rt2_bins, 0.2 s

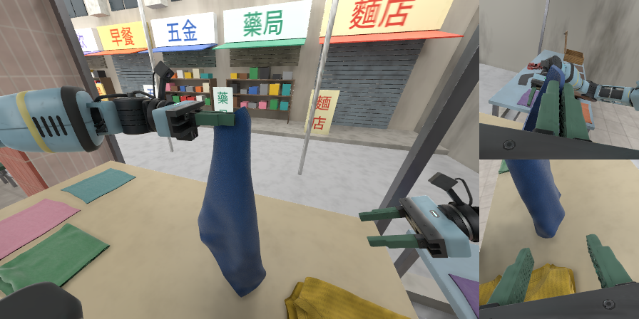R 490 -162 1113, 1 86 -50, 100 0 1, 59. L 431 152 1349, 11 -99 2, -99 -11 -1, 3. Base. Head 20 28. Camera 152 31 1424, 83 30 -47, 34 -94 0

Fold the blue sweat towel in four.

0 128 128 128 128 128 128 117 120 130 130 127 127 110 243 128 128 128 128 128
